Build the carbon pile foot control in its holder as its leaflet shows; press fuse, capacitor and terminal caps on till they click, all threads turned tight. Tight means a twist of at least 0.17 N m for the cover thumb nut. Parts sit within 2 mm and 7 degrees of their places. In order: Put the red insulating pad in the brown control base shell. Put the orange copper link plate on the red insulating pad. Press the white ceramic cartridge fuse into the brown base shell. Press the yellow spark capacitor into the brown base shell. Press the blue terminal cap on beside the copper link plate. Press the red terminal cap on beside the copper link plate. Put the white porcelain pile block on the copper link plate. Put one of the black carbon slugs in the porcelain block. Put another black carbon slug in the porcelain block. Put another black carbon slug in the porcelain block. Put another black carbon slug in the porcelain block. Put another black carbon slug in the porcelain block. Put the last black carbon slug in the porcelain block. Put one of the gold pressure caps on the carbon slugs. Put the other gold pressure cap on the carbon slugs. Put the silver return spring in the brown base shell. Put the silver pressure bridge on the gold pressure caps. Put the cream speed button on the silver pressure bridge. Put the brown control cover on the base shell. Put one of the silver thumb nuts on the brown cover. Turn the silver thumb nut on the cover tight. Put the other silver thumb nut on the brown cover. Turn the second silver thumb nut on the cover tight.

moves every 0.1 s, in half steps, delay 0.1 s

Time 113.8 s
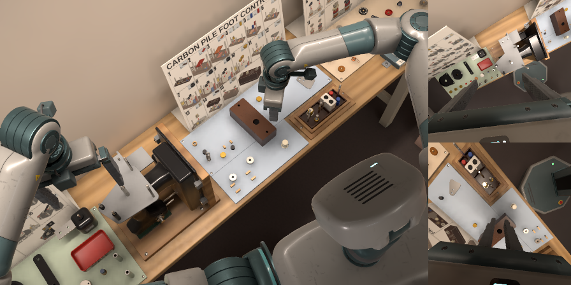C564 R512789410501600500470500405025e592724425 L415715328500600500594500534128e390687257

R370562429500582502500
R391578440500572502500
R414578454500558502500
R450562470500538502500
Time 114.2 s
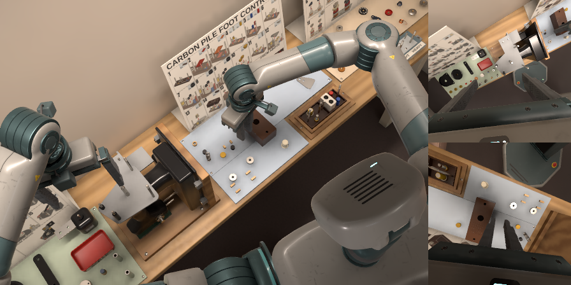C564 R493797400501600500435500424025e575728422 L415715328500600500594500534128e389687257

R475542484
hold
R498508498
hold
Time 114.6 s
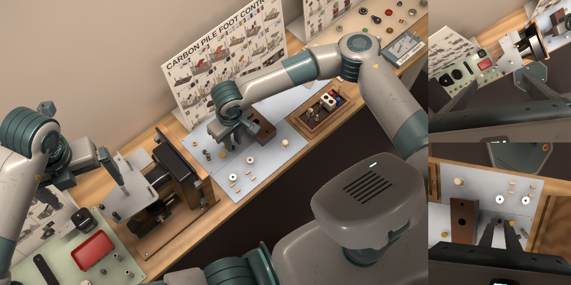C564 R486806396500600500424500435025e568734420 L415715328500600500594500534128e390687258

hold
hold
hold
R504498498500502500500
hold
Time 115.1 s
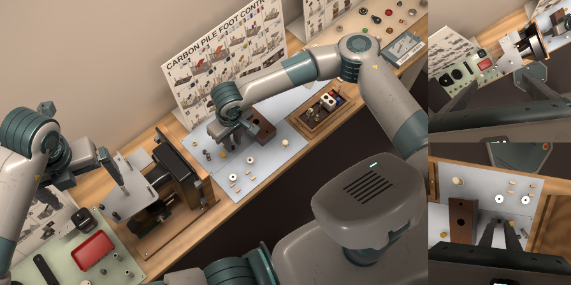C564 R486806396500600500424500435025e568734420 L415715328500600500594500534128e389687257

hold
R502498500
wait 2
R502502500
R502506500
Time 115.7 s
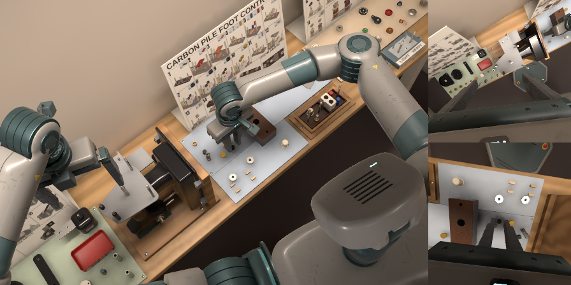C564 R486806396500600500423500436025e568734420 L415715328500600500594500534128e389687257

R502516498
R502522498
R502522498
R502516500
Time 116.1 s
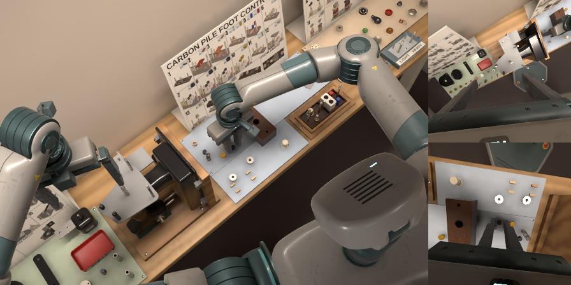C564 R486810396500600500423500436025e568736419 L415715328500600500594500534128e390687258

R502508500
R502504500
hold
hold
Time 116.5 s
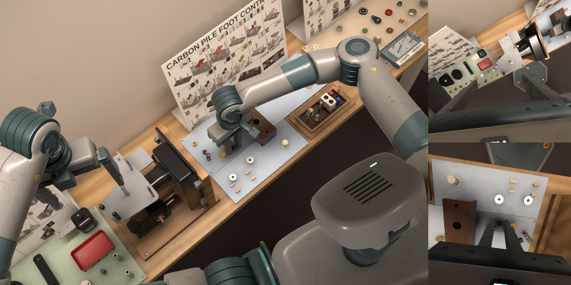C564 R486811396500600500423500436025e568737419 L415715328500600500594500534128e390687258

hold
hold
hold
R502498498500500500475
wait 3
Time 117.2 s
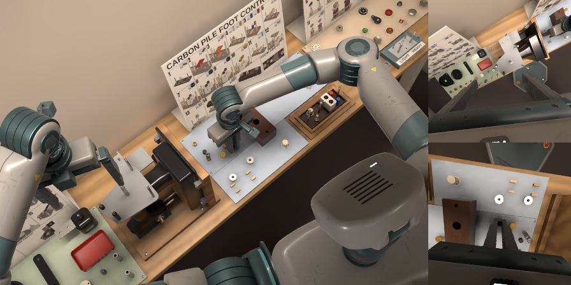C564 R486811396500600500423500436012e568737419 L415715328500600500594500534128e390687258

R502492500
R504484500
R510464503500494500500
R525440510500484500500
R552418520500468500500
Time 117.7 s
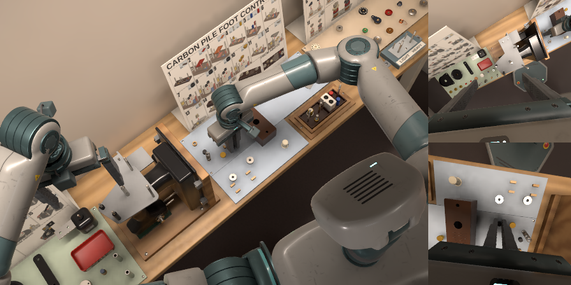C564 R487808396500600500424500435012e569734420 L415715328500600500594500534128e390687258

R585406534500450500500
R612408546500434500500
R630418554500424500500
R641440558500420498500
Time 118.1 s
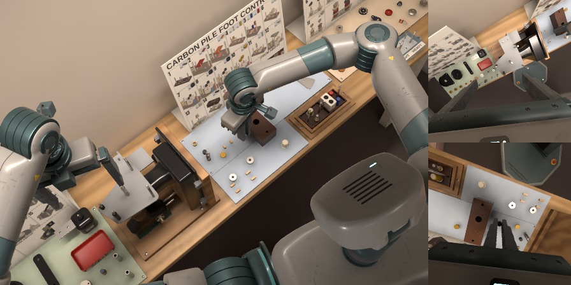C564 R500794402499600500445500416012e585725425 L415715328500600500594500534128e389687258

R643462562500420498500
R645484561498418498500
R645494561500418498500
R645498561500418498500
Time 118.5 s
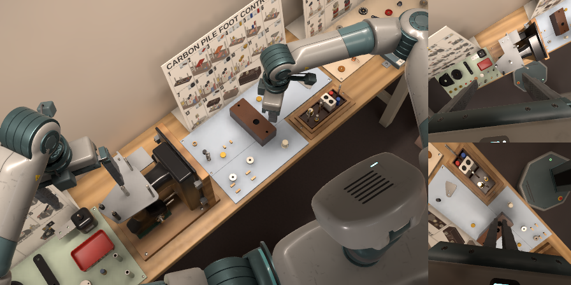C564 R519788411499600500482500402012e604722426 L415715328500600500594500534128e389687257

R645498561500418498500e645494479
R643504560500420498500
R641516558500420500500
R626530551500426500500
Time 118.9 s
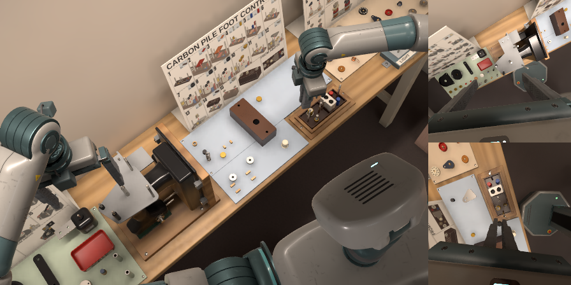C564 R545788422500600500532500405012e633723421 L415715328500600500594500534128e390688257

R603546542500438500500
R572546529500456498500
R541538517502474498500
R519522507
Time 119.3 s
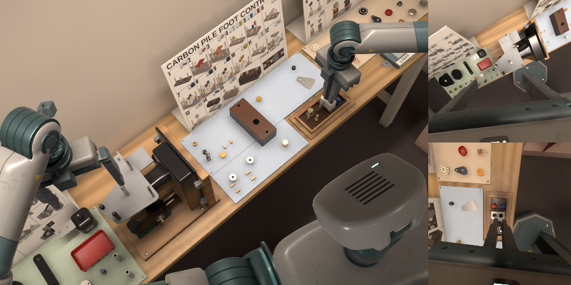C564 R560794429499600499560500420012e645726417 L415715328500600500594500534128e390688257

R508512501
R504504500500498500500
hold
hold
